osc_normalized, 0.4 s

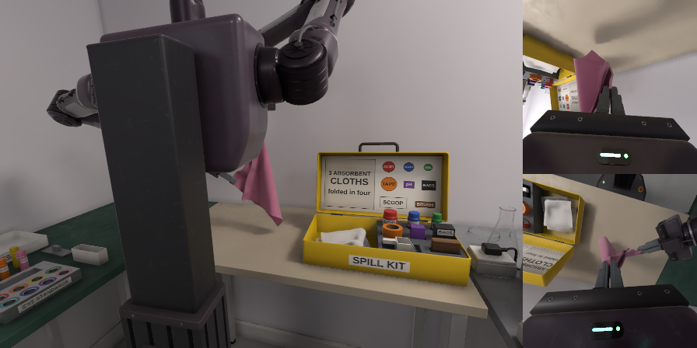R 421 -33 379, -11 -3 -99, -24 97 0, 3. L 405 78 212, 53 -56 -64, 74 67 3, 3. Base. Camera -511 -298 450, 94 27 -22, 27 -96 -5

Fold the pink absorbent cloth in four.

[-0.062, -0.053, -0.054, -0.015, 0.029, 0.369, 1.00, -0.063, 0.110, 0.085, 0.180, 0.147, -0.189, 1.00, 0.000, 0.000, 0.000]
